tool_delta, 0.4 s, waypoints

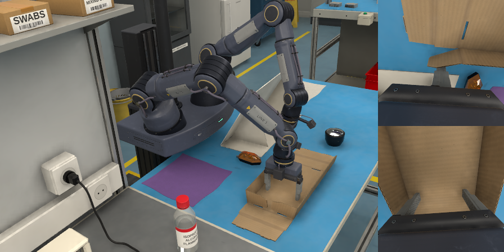R 252 865 1103, 0 100 0, 80 0 -60, 99. L 296 838 1364, -20 97 14, -59 0 -81, 0. Base. Camera 880, -4 47 88, 100 8 0

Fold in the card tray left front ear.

R499498513500500500501 L532484492500511501500 B500500500
